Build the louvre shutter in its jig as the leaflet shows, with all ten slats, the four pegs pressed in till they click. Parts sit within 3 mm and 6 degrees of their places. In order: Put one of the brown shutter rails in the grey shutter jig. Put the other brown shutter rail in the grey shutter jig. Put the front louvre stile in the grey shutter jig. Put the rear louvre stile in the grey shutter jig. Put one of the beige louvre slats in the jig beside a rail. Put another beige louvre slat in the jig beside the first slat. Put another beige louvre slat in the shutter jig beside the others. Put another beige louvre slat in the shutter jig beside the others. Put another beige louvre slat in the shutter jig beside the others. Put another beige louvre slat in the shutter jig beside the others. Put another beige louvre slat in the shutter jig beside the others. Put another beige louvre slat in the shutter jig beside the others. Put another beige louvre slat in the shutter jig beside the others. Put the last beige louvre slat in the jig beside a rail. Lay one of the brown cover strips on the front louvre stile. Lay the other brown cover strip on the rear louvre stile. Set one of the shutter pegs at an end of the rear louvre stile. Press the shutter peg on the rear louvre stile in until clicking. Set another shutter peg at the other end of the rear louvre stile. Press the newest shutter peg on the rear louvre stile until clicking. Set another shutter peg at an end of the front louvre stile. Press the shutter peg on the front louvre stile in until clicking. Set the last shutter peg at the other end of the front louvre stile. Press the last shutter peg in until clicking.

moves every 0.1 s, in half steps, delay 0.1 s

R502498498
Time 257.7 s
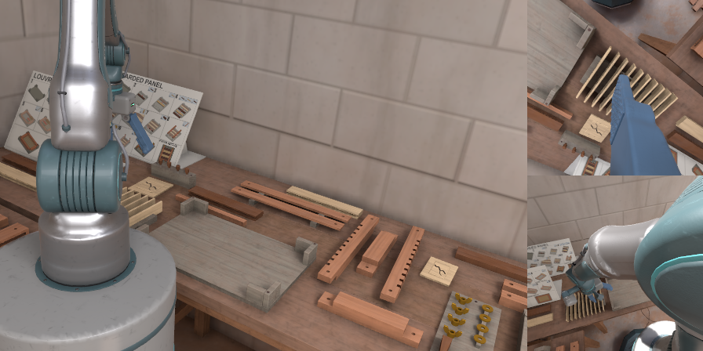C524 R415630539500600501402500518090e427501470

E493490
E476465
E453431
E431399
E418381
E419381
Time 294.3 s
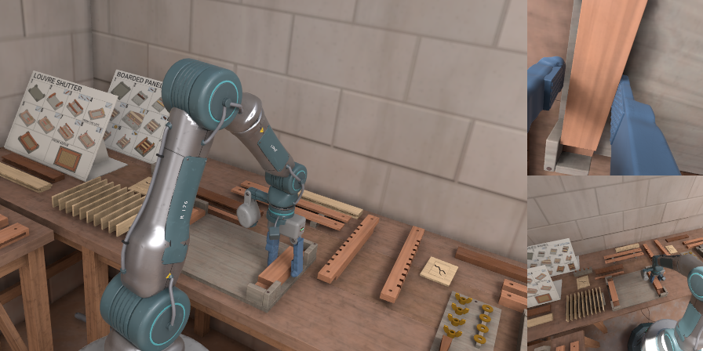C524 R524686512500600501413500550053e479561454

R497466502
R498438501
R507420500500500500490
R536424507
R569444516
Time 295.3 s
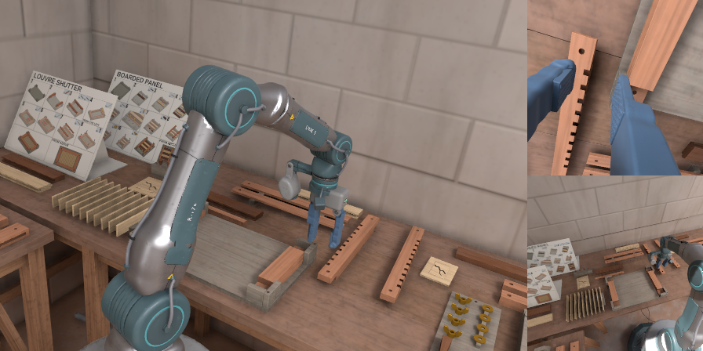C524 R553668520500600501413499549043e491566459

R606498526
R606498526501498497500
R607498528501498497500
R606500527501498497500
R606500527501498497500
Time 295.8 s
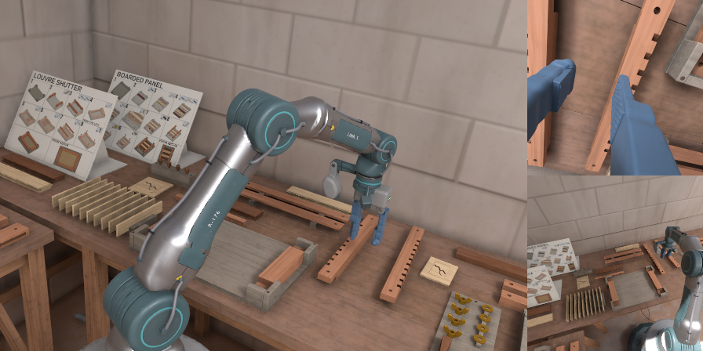C524 R581667528500600501412499547043e510579470

R607498527
R604500526502498499500
R594520523
R575538519501498497500
R547548512
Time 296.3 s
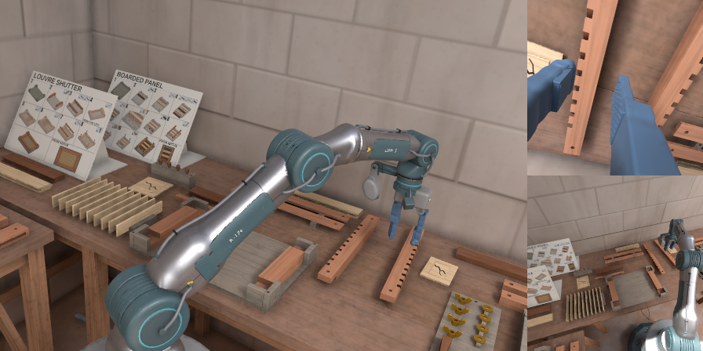C524 R607671534500600501411499546043e530602479

R519544506
R501526502
hold
hold
R499496498500500500500
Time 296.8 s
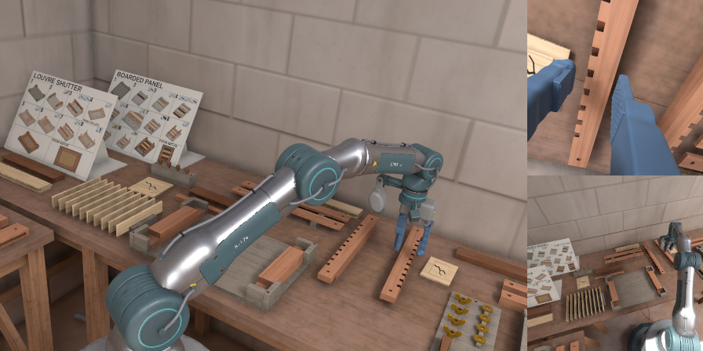C524 R610678535501600501411500545043e532605480

hold
R496498497
hold
hold
hold
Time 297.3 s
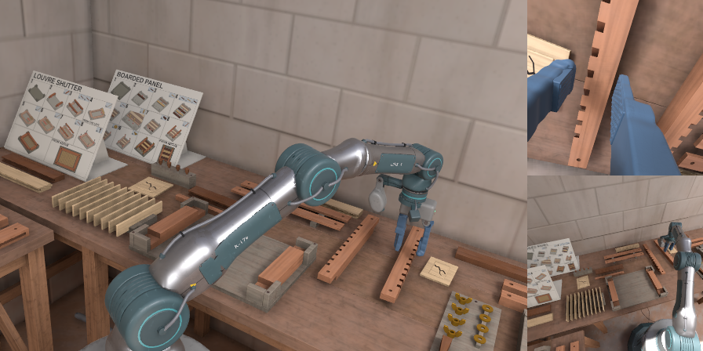C524 R610678535501600501411500545043e532605480

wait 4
R496512502
R498530505
R497540504
R500538500
R498530496
R501522497
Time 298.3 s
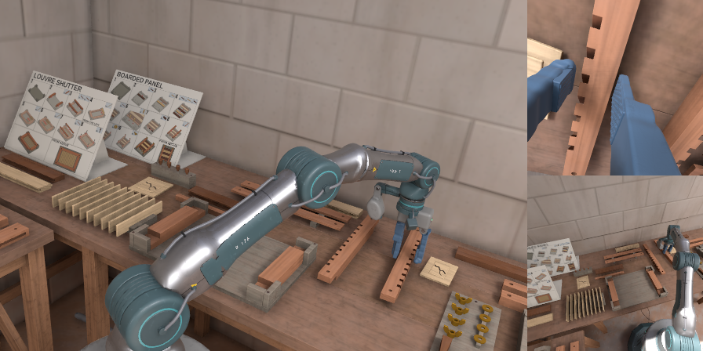C524 R610686536500600501411500545043e533608481

R501510497
hold
hold
R496496497502498499481
hold
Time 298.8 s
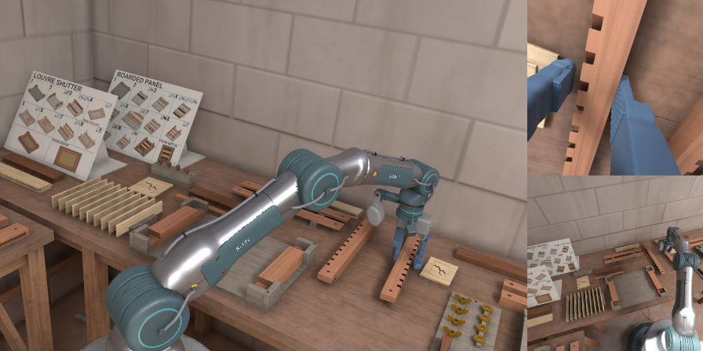C524 R610689536501600501411500545043e533608481

R497496499500500500500
hold
hold
hold
R496470497
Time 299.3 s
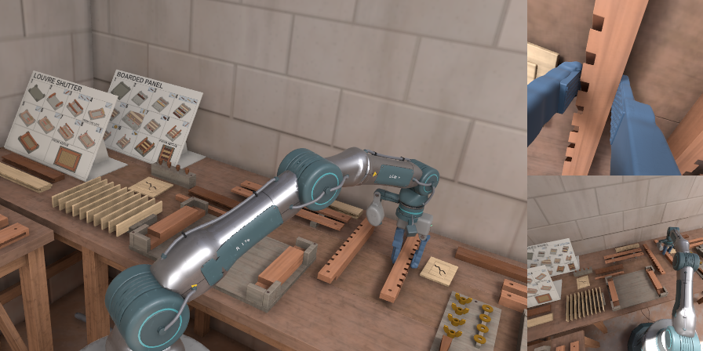C524 R610689536501600502411500545035e533608481

R496440496
R493406495
R486396494500496500500
R456408489500486500500
R424434482500476500500
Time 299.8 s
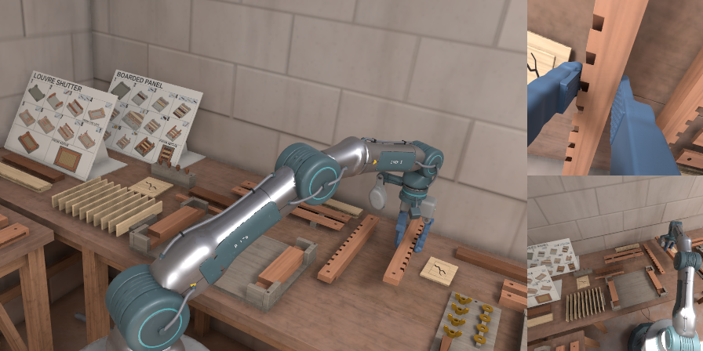C524 R608671535500600502410500543035e529601479

R401462475499470498500
R393484473500466500500
R389496475499464503500
R390496475499466502500
R389494474498466500500
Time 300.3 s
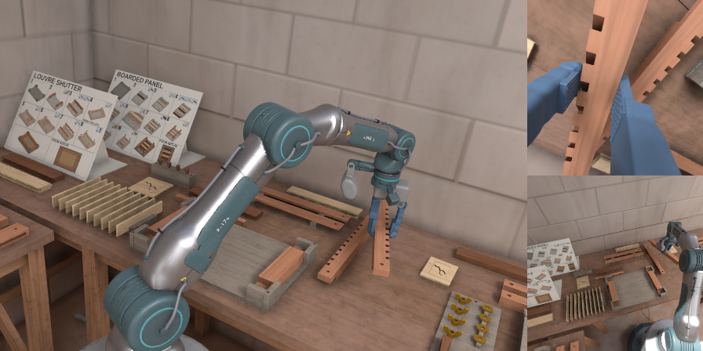C524 R582666529500600502401500515035e508578469

R390494473500466500500
R388494473500464502500
R390496473500466502500
R390496474498466502500
R388496475498466500500
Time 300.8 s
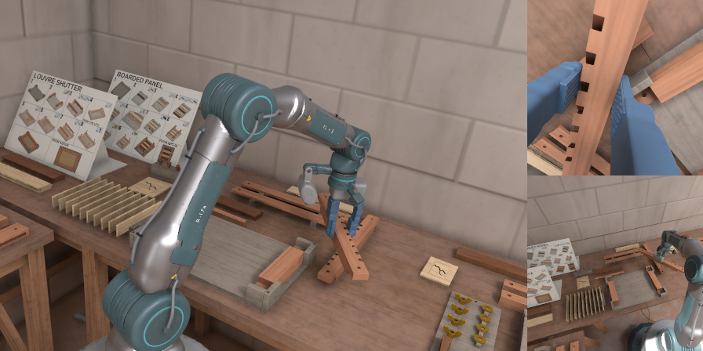C524 R554666522500600502401501484035e489565459

R389494474500464500500
R389494474499464502500
R390496475499466502500
R391496476499466502500
R390496475499466502500
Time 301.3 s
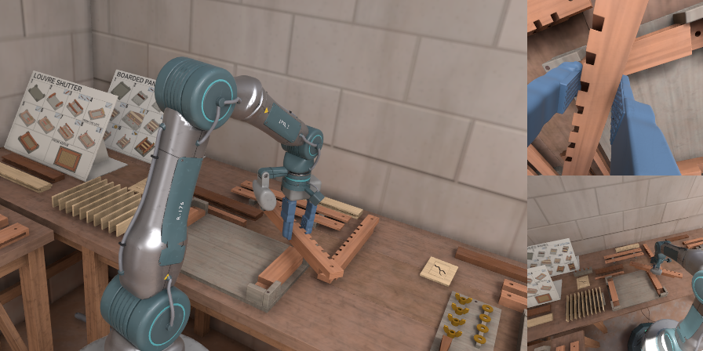C524 R526666516501600501412501453035e472559446

R389496473499466502500
R389496475499466502500
R391494475500466503500
R390496474500464503500
R391498475500466503500
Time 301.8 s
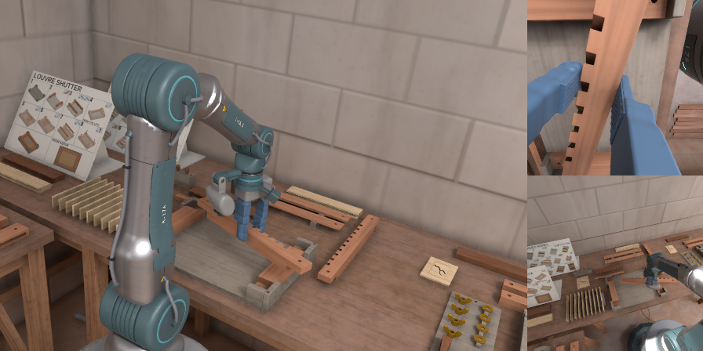C524 R497666509500600501431501428035e461557431

R396508477499468501500
R411520481500472503500
R443534489500482503500
R475538494501492502500
R493524500
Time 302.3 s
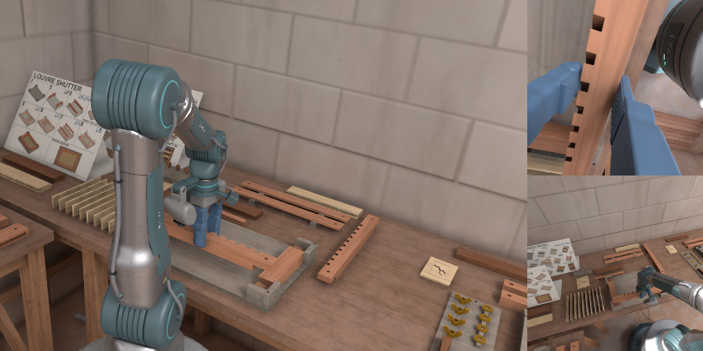C524 R476672504500600500449500414035e460557427

hold
R499496498
hold
hold
hold
R502498499
